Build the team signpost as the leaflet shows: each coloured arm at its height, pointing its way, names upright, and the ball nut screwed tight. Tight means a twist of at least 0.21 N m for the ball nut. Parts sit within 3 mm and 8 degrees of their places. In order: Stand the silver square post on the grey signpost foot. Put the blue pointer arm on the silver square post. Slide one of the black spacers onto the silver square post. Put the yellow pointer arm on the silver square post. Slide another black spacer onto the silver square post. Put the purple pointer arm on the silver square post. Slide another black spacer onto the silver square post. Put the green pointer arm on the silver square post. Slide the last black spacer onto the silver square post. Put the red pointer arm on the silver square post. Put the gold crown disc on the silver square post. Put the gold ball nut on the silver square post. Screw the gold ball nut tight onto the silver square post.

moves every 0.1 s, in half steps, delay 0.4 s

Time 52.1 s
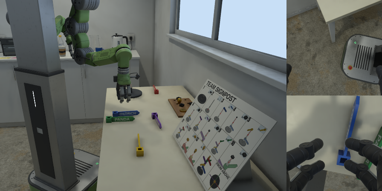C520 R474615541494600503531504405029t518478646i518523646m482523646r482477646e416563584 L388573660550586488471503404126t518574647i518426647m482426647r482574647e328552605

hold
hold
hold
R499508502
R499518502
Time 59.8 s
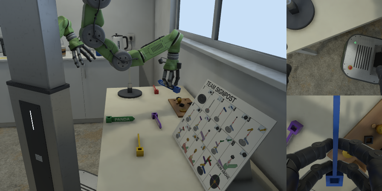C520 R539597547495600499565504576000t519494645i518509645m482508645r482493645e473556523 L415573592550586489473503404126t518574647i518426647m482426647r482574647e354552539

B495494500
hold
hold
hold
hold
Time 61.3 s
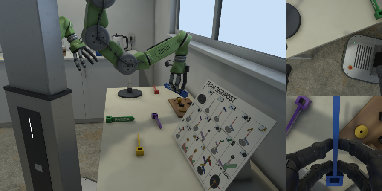C520 R545597533496600499564504577000t519494645i518509645m482508645r482493645e480556505 L421573577550586488473503404126t518574647i518426647m482426647r482574647e362552521

R431442573514434485500
R432442578512430484500
R435442582509430485500
R436444588505430484500
R436444592505430484500
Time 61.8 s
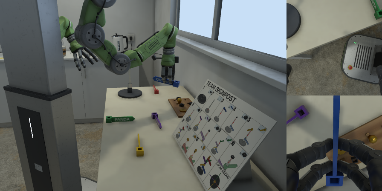C520 R533587547505600509527490596000t519494645i518509645m482508645r482493645e472555503 L421573577550586488473503404126t518574647i518426647m482426647r482574647e362552520

R433446597502430485500
R430448598498432487500
R428450597497434489500
R425456595496436491500
R419460594495438492500
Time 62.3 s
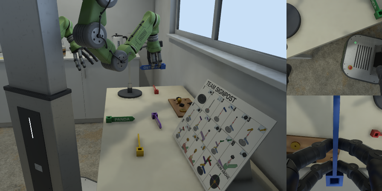C520 R516572570511598519462486591000t519494645i518509645m482508645r482493645e468553507 L421573577550586488473503404126t518574647i518426647m482426647r482574647e362552520

R416462590494436494500
R415466584493434496500
R418474575492432498500
R434488556494438499500
R456500534497448501500
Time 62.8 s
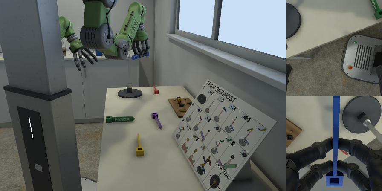C520 R496561597508598520416496554000t519494645i518509645m482508645r482493645e469544522 L421573577550586488473503404126t518574647i518426647m482426647r482574647e362552520

R477506514499464502500
R491506504499478502500
R498504499500488500500
R501502498
hold
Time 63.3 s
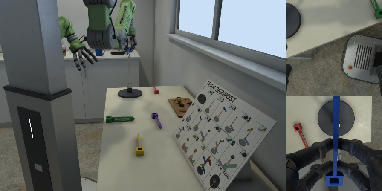C520 R479557612500599516400500502000t519494645i518509645m482508645r482493645e466534537 L421573577550586488473503404126t518574647i518426647m482426647r482574647e362552520

hold
hold
hold
hold
R500498496
hold
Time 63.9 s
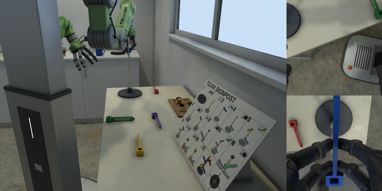C520 R478558613499599515400500495000t519494645i518509645m482508645r482493645e466535538 L421573577550586488473503404126t518574647i518426647m482426647r482574647e362552520

R500498496
hold
Re499460483
Rt500525484i500461472r500535476
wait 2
R501502498499496502500
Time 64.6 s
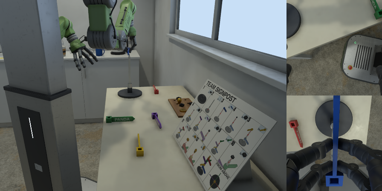C520 R478558612499599515400500495000t519494645i518509645m482508645r482493645e466535537 L421573577550586488473503404126t518574647i518426647m482426647r482574647e362552520

R503506499499492502500
R503514499e501506498
R501520498500496500500e500508493
R499522497
R499520497
R499518497
R499518497e499510495
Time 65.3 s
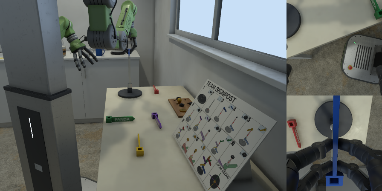C520 R479561613498599514400499491000t519494645i518509645m482508645r482493645e467535537 L421573577550586488473503404126t518574647i518426647m482426647r482574647e362552520

R499516497e499506495
R499518497e497506493
R499532497e499512490
R499548497
R499564497
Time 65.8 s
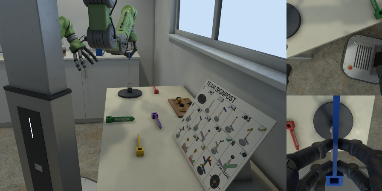C520 R479566612497599514400499490000t519494645i518509645m482508645r482493645e467538536 L421573577550586488473503404126t518574647i518426647m482426647r482574647e362552520

R498576499
R499582497
R499582497
R499582497
R499582497
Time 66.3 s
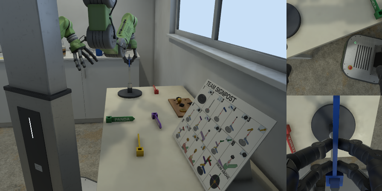C520 R479579612497599514400499490000t519494645i518509645m482508645r482493645e466543533 L421573577550586488473503404126t518574647i518426647m482426647r482574647e362552520

R499576497
R499568497
R499550497
R499532497
R501514498
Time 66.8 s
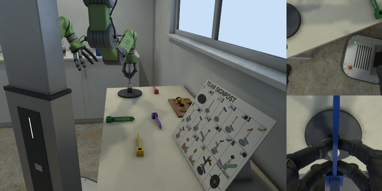C520 R479602612497599514401499490000t519494645i518509645m482508645r482493645e465552530 L421573577550586488473503404126t518574647i518426647m482426647r482574647e362552520

R498504499
hold
hold
hold
hold
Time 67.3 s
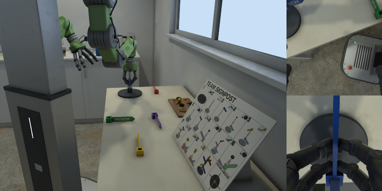C520 R479612612497599514401499490000t519494645i518509645m482508645r482493645e465555528 L421573577550586488473503404126t518574647i518426647m482426647r482574647e362552520

hold
R500498500
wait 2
Rt500520488i500469480m500471482r500528483
Rt500507497i500488495m500489495r500510496
Rt500499500i500500501m500501500r500499500
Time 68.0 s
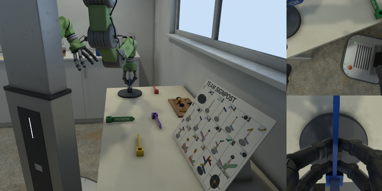C520 R479612613497599514400499490000t519494645i518509645m482508645r482493645e465555528 L421573577550586488473503404126t518574647i518426647m482426647r482574647e362552520

Rt500499500i500501500
Rt500499500i500501500m500501500r500499500
Rt500499499i500502499m500501499r500499499
Rt500494500i500505500m500505500r500495500
Rt500491500i500508500m500508500r500491500
Rt500493501i500505501r500493501
Rm500504501
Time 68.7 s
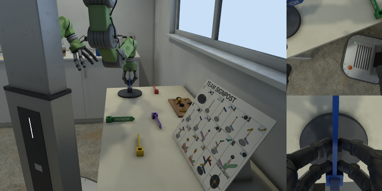C520 R479612613497599514400499490004t519491646i518511646m482510646r482490646e465555528 L421573577550586488473503404126t518574647i518426647m482426647r482574647e362552520

Rm500501501r500499501
hold
hold
R499482497t500494500i500505500m500505500r500495500
R499464495502502501500t500493500i500506500m500506500r500494500
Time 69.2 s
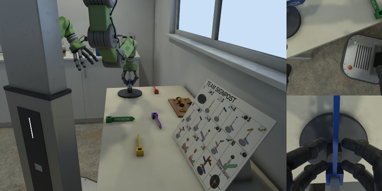C520 R479612613497599514400499490020t519482647i518518647m482518647r482482646e465555528 L421573577550586488473503404126t518574647i518426647m482426647r482574647e362552520

R501444475507512497500
R508436451509528493500m500503500r500497500
R525450427512546496500
R544472414513560501500
R559490424511568504500
R568500445509570508500
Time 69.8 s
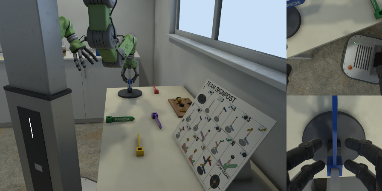C520 R479605611499599517400500494031t519476647i518523647m482523647r482477647e464555525 L421573577550586488473503404126t518574647i518426647m482426647r482574647e362552520

R572508466510570511500
R572508477509570512500
R570508484509570512500
R570508488509570512500e512504507
R570510493511570513500e516504512
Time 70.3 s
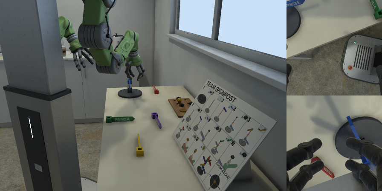C520 R491597593509596525411497546033t519475647i518524647m482524647r482476647e462557507 L421573577550586488473503404126t518574647i518426647m482426647r482574647e362552520

R568510496511568513500e519500516
R567510498511568513500e520496517
R564510501511568513500e522496518
R563512503511568513500e523494521
R561512504512568514500e525494520
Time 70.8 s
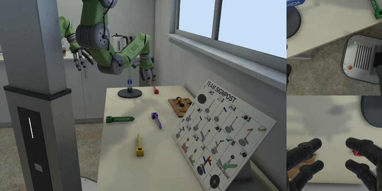C520 R511600589514595526459481589033t519475647i518524647m482524647r482475647e465557507 L421573577550586488473503404126t518574647i518426647m482426647r482574647e362552521

R561512504513568513500e525494520
R558512504513568513500e527494521
R554512504512568514500e527492521
R552512506512568514500e527490521
R550512506513568513500e525490520
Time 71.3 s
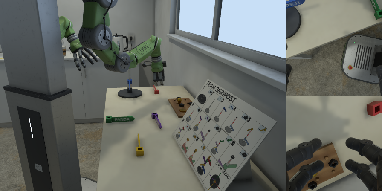C520 R528604590517595526523471593033t519475647i518524647m482524647r482475647e472556513 L421573577550586488473503404126t518574647i518426647m482426647r482574647e362552520

R546514504515568514500e525492517
R544514505515568514500e525492517
R541514506515568514500e525490517
R536516505515568514500e523490516
R532514505515566514500e521490515
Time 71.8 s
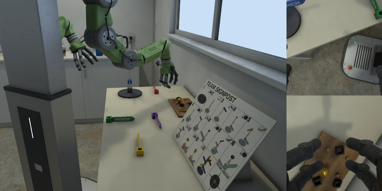C520 R544607591520595525576469556033t519475647i518524647m482524647r482475647e479553519 L421573577550586488473503404126t518574647i518426647m482426647r482574647e362552520

R528514503515566514500e518492513
R525516501515568514500e516492512
R520516502516568512500e513494510
R515514502516566512500e511496509
R509512501514558511500e508496507
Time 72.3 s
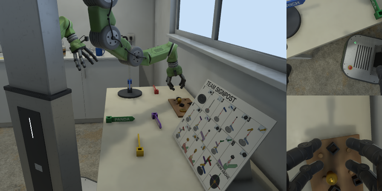C520 R555612593523594524597478495033t519475647i518524647m482524647r482475647e486551523 L421573577550586488473503404126t518574647i518426647m482426647r482574647e362552520

R506510501511546509500e504498505
R500506500509532505500
R498504499505522503500
R498500499503512502500
hold
